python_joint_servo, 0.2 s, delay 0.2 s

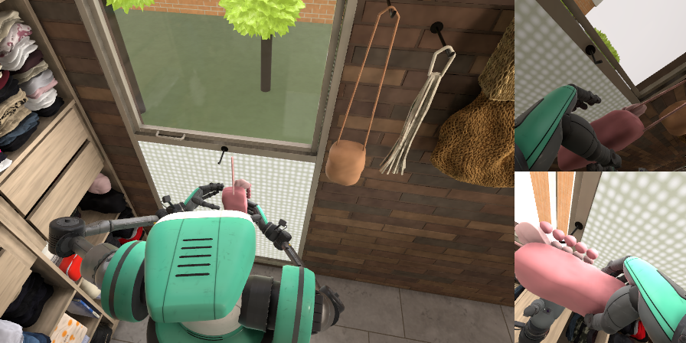R joints 25 22 -46 75 -18 35 145, 490 53 916, -14 97 21, 99 14 2, 57, tips 15 10 124, 21 82 125, 4 83 126, -13 80 122, -27 82 109. L joints 73 71 -105 112 -109 -30 -93, 479 122 1008, 13 -99 1, -99 -13 0, 95, tips 15 8 124, 20 -99 126, 4 -105 125, -12 -103 121, -28 -102 104. Torso joints 294. Camera -243 -165 2003, 66 12 -74, 18 -98 0
right.servo_j([0.429, 0.389, -0.805, 1.316, -0.321, 0.617, 2.525])
right.gripper.move(0.057)
right.move_thumb(0.015, 0.010, 0.124)
right.move_index(0.021, 0.082, 0.125)
right.move_middle(0.004, 0.083, 0.126)
right.move_ring(-0.013, 0.080, 0.122)
right.move_little(-0.027, 0.082, 0.109)
left.servo_j([1.276, 1.246, -1.841, 1.954, -1.896, -0.522, -1.616])
left.gripper.move(0.095)
left.move_thumb(0.015, 0.008, 0.124)
left.move_index(0.020, -0.099, 0.126)
left.move_middle(0.004, -0.105, 0.125)
left.move_ring(-0.012, -0.103, 0.121)
left.move_little(-0.028, -0.102, 0.104)
torso.move(0.294)

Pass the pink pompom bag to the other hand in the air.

right.servo_j([0.427, 0.383, -0.801, 1.309, -0.318, 0.628, 2.519])
right.gripper.move(0.044)
right.move_thumb(0.017, 0.031, 0.122)
right.move_index(0.021, 0.069, 0.124)
right.move_middle(0.004, 0.080, 0.126)
right.move_ring(-0.013, 0.076, 0.122)
left.servo_j([1.223, 1.139, -1.788, 1.957, -1.689, -0.496, -1.843])
left.gripper.move(0.084)
left.move_thumb(0.015, 0.005, 0.124)
left.move_index(0.021, -0.099, 0.125)
left.move_middle(0.004, -0.099, 0.125)
left.move_ring(-0.012, -0.099, 0.121)
left.move_little(-0.028, -0.099, 0.105)
